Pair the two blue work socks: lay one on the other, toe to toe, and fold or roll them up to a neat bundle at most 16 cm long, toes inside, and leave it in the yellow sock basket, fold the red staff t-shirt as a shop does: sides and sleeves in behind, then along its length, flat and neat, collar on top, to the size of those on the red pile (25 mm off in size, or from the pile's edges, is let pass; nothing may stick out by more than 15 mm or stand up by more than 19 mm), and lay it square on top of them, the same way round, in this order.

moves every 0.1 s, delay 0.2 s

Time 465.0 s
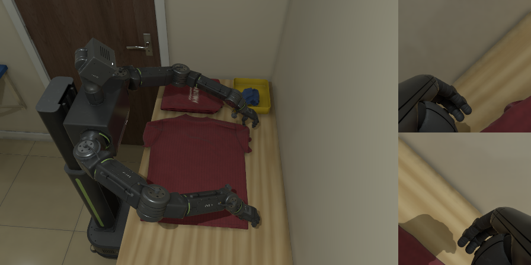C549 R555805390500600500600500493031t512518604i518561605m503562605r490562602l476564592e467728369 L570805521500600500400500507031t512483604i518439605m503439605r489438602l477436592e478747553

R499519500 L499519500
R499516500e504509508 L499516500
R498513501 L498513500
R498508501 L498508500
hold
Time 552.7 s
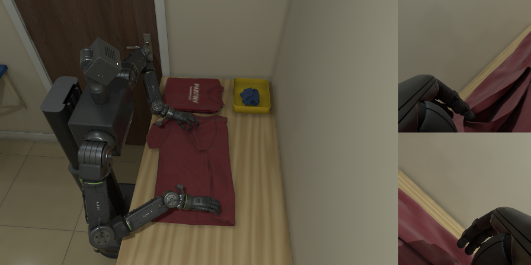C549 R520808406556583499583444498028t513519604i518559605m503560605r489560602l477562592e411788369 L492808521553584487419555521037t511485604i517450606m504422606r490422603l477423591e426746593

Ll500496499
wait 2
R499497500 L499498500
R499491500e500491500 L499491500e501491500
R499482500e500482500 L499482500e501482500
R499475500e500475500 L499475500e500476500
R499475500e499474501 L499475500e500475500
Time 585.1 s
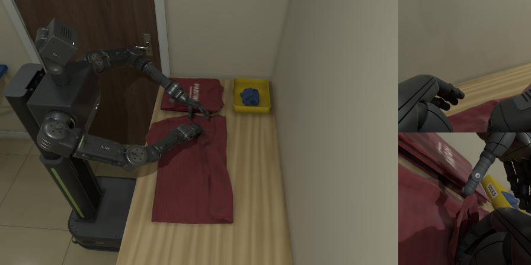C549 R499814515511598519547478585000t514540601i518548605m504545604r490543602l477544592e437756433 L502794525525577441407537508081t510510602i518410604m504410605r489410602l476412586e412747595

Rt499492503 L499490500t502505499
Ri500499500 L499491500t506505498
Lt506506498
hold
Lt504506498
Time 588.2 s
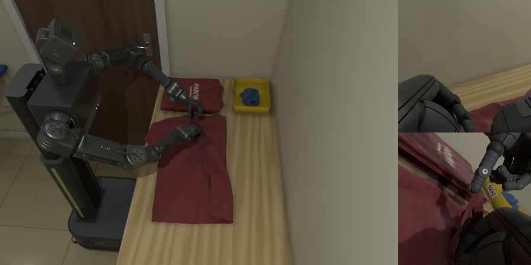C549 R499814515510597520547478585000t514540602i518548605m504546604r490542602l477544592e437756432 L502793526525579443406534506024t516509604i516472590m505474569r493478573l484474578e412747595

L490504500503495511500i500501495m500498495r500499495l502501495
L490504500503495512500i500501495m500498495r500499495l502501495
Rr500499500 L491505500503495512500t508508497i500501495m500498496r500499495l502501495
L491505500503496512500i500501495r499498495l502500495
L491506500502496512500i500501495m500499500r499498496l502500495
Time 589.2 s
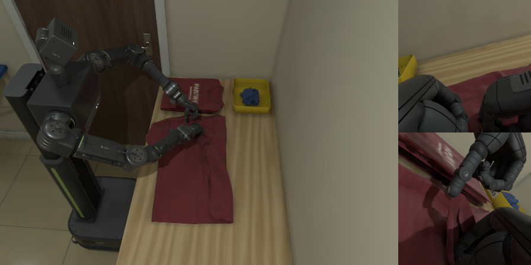C549 R498814515511598519547478585000t514540602i518548605m504546604r490542602l477544592e437756433 L496800526509587451400507494019t521503605i516475575m505470561r493473558l485476564e415744595

L492509497500497513500i500499495l501499496
L492508497500497513500i500499495l501499496
L493508497499497512500i500499495l500498496
L493507498499498510500i500498496l500498496
L494505498499499508500i500498496l500498496
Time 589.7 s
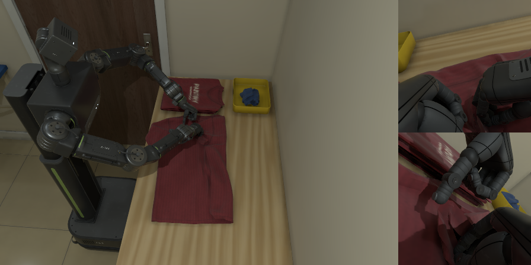C549 R498814515511598519547478585000t514540602i518547605m504546604r490542602l477544592e437756433 L493804525497587451401490488017t523502605i516474567m505470561r493472556l485474558e418744593

Li500498496l500498497
L497500498500500503500
hold
hold
hold
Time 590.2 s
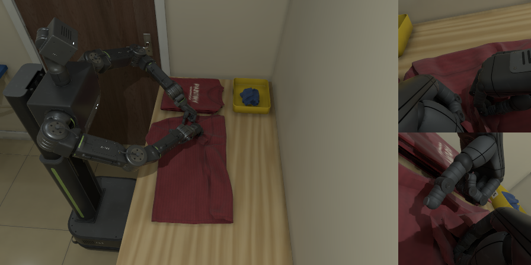C549 R498814515511598519547478585000t514540602i518547605m504546604r490542602l477544592e437756433 L492806525491586451403482486018t524500606i516471561m505470561r493472556l483471553e419745592

R499503494500501501500t499490502i500503500m500503501r499503500l499502501 L501496500499501498500
R499500492501502502500t499481503i500512501m500512502r499509501l498511502e502498493 L503492501499502495500
R499495491502503503500t499471503i501520501m500519501r500524501l499524501 L506488503498502493500
R500490490503504504500t499469503i500524501m500521501r500526500l501526499 L507486504498503491500
R499487490503504504500t498470501i499521500m500520500r501522498 L508484504497503490500
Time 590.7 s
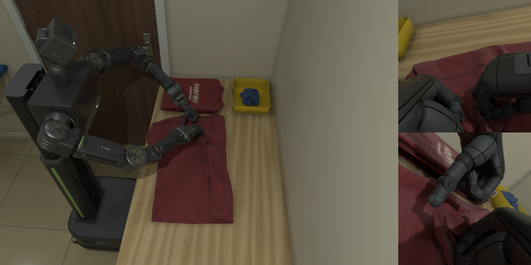C549 R498813514509597520549478584011t515531603i518555605m504554605r489551603l475555594e438756430 L493805526495586450402486487020t525503605i516471561m505470561r493472556l483471553e418744593

R499485488504504504500t496476499i498514498m500514499r501512498l502509498 L509484505497503489500
R498482489505504504500t496483497i498509498m500506499r500505499 L510483505496503489500
R498481489505505505500t499497500i500501500m499500500r500501500 L511484504496503490500
R498482490505505505500t500505501i501496501 L511484503496503491500
R498483490505506506500t501508501i501495501m500498500 L511485501496503492500
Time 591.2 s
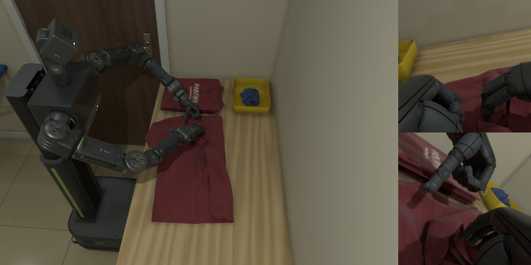C549 R498807510505597525555476580065t512498603i517577604m504574605r490573602l477574592e438755423 L498798528505584446400501491032t525515602i516471561m505470561r493472556l483471553e416743595

R499484489506506507500 L510485500497503494500
R499484489506508508500i500498500 L510486499497503495500
R500485488507509509500t500501500i500499500 L510486498497504496500
R501486488508511510500 L510486497497504496500
R502486487510512511500 L511486497497504496500
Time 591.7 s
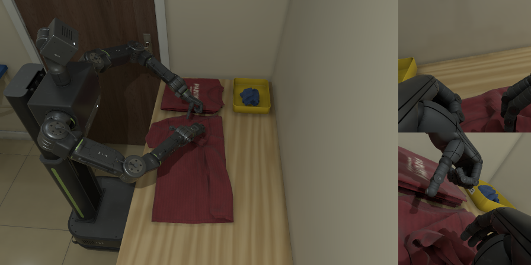C549 R498800506497594533566477572053t513506604i518572605m503572605r490573602l477574591e438754417 L503792528510581442400509496032t525515601i516471561m505470561r493472556l483471553e417741596

R502486487511513511500 L511486496497504497500e511490497
R502486486512514512500 L511486496497504497500
R502487487513515512500 L511486496498504497500
R503487487514515512500 L510486496498504498500
R503488488515516511500 L510486495498503498500
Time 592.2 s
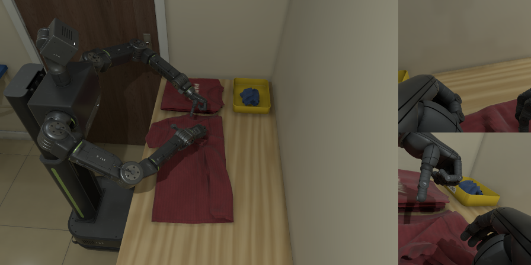C549 R500795501490587549582480553053t513506604i518572605m503572605r490573602l477574591e436756411 L508787527510578438401514501032t525515601i516471561m505470561r493472556l483471553e420737595

R503489489515515510500e491507489 L510487495498503498500
R503490490516515509500 L510487495498503498500
R503491492515514509500 L509488496498502498500
R503491494515514508500 L509488496498502498500
R502492497515513507500 L508489495
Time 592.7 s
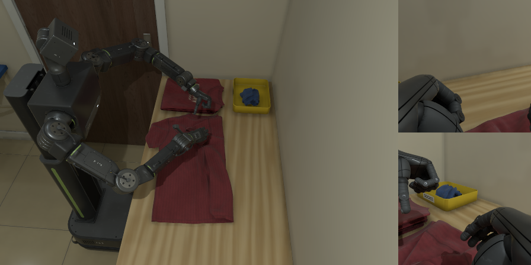C549 R502790497491572568594484530053t513507604i518572605m503572605r490573602l477574591e431759406 L513781525509575435401516506032t525515601i516471561m505470561r493472556l483471553e424736593

R502493498515513506500 L508489495498501499500
R502494500516513505500 L509490495
R503494502516513504500 L509491496498500499500
R503494503516512504500 L508491495
R503495504515512503500 L508491495498500499500
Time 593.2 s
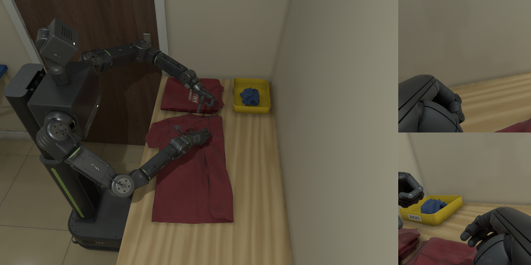C549 R503786498499555584599489508053t513507604i518572605m503572605r490573602l477574591e425767408 L517777524509574433402518507032t525515601i516471561m505470561r493472556l483471553e426736591

R502495504515512502500 L507491495
R502496504514511502500 L507492495
R502496503513510501500 L506493496
R502498502511508501500 L505494496499500499500
hold
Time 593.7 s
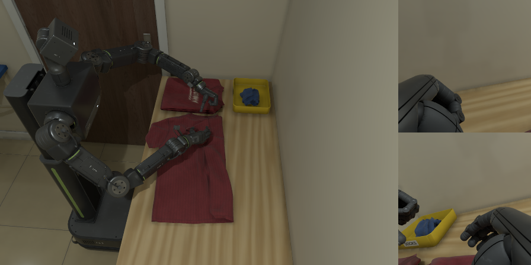C549 R505784500512536593599494490053t513507604i518572605m503572605r490573602l477574591e418776415 L521774522509572432402519507032t525515601i516471561m505470561r493472556l483471553e429736588

L501497498
R499499500 L499498499500500500500
hold
hold
hold
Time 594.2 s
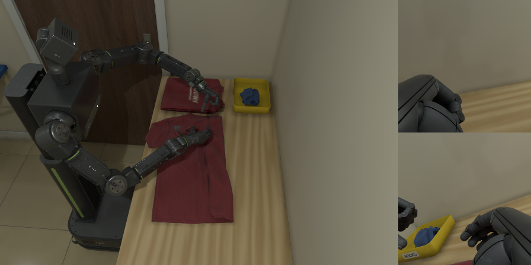C549 R506784500516531594599495485053t513507604i518572605m503572605r490573602l477574591e416778418 L522773522509572431402519507032t525515601i516471561m505470561r493472556l483471553e429737588

R497498490496502499500t500505500i500495500m500495500r500495500l500494500 L493500500502500499500t488490503i501494526m499486533r498489533l499494524
R495498481492503499500 L487501502505499497500t488485503i501466544m499466544r497463546l494466539
R493498471488503499500t500505500i500495500m500495500r500495500l500495500 L480502504508498496500t490484502i501464539l494461534
R493498465486503498500t500504500i500496500m500495500r500495500l500497500 L475503505510498495500t496486500e487487515
R492498460483504498500t500505500m500499500 L472504506510498495500t499489500m500492503
R492498457482504497500t501519497i500490499m500496500l500499500 L470504506511499494500t500490500
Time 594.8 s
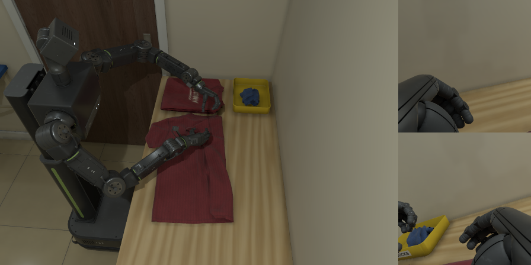C549 R505783494519539590598492483043t513511604i518567605m503567605r490568602l477568592e412779414 L518774523513576436403522506047t513500604i517441604m504440604r490440601l478440592e426734592

R491498455480504497500t500502500i500498500m500499500 L469505506512499494500t500498500
R491499453480504497500t500497500i500501500e492493468 L468505506512499494500t501491499i500506499m500503499
R491499452479504496500e492491467 L468506506512498493500t500497500i501500500m499500500
R492499451479504496500e492490467 L469506506512498493500t500490499i500504499m500502499
R493500451480504496500e491489469 L470506506512499493500t500499500i500497500m500499500
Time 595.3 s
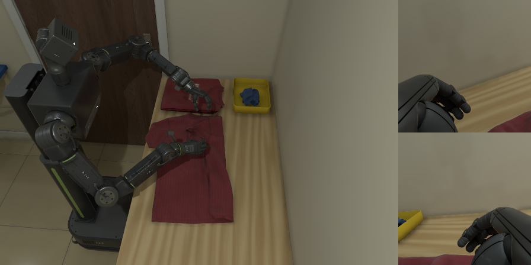C549 R502784475526561574597483481034t513517604i518563605m504564605r490565602l477566592e408778402 L506776526521584450405529508037t513487604i517439605m504437605r490435602l477434592e416734598

R493500452480504496500e491489470 L471506506511499494500m500499500
R494501452481503496500 L472507505510499494500i500497501
R495502452481503495500 L473508504509499494500
R496503450481503495500 L473509503509499494500
R496505448480503495500 L473509503509500494500
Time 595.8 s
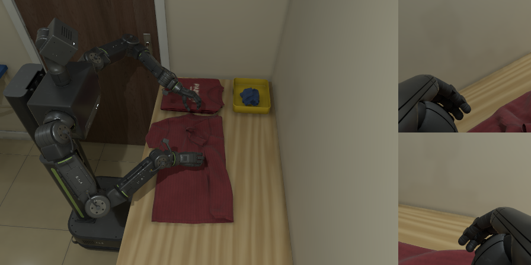C549 R500785454534578552594471482037t513515604i518564605m504564605r490565602l477566592e404773389 L494780530530588464408536511036t513485604i517436605m503436605r490435602l477434592e408735602

R496507446480503495500 L473510503510500495500
R496508446480503495500 L474511503509500495500
R497508447481503495500 L475511503509500495500
R497508448481503495500e485486479 L475511503508499495500
R498508451482503495500e486486481 L477510502508500495500
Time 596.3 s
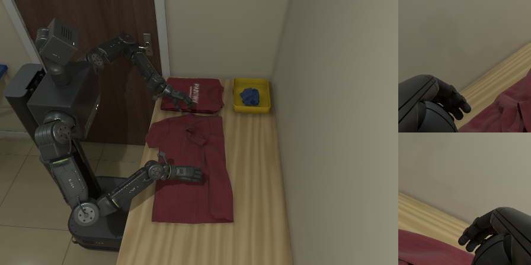C549 R499788431543586527590459488037t513515604i518564605m504564605r490565602l477566592e397768378 L483784531538590477411542516036t513485604i517436605m503436605r490435602l477434592e402735604

R498508455484502496500e487488484 L478510502507500495500
R498507460486502496500e489491488 L481509502506500496500
R498506466488501497500 L483507502505500497500
R498504478491501498500 L489504501
L494502501502500499500
